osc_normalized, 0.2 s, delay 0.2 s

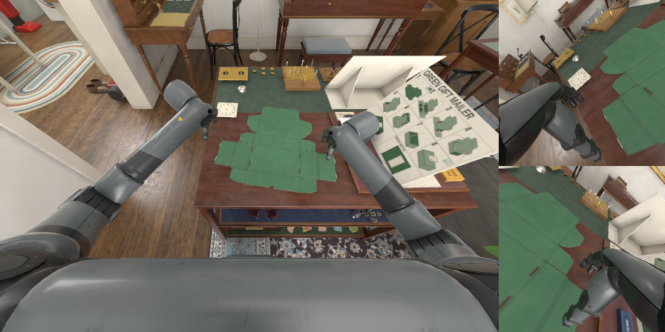R 574 -328 886, -13 2 -99, 98 -17 -13, 88, tips 17 -5 124, 28 99 125, 6 99 125, -17 100 121. L 622 163 956, -9 2 -100, -99 12 9, 89, tips 17 6 124, 28 -99 125, 6 -100 125, -17 -99 121. Base. Head 0 58. Camera 119 0 1468, 53 0 -85, 0 -100 0

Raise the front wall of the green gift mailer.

[0.000, 0.000, 0.000, 0.000, 0.000, 0.000, -0.84, 0.000, 0.000, 0.000, 0.000, 0.000, 0.000, 0.000, 0.000, 0.000, 0.000, 0.000, 0.000, 0.075, -0.131, -0.148, 0.002, 0.018, -0.022, -0.86, 0.000, 0.000, 0.000, 0.000, 0.000, 0.000, 0.000, 0.000, 0.000, 0.000, 0.000, 0.000, 0.000, 0.000, 0.000, 0.000, 0.000]
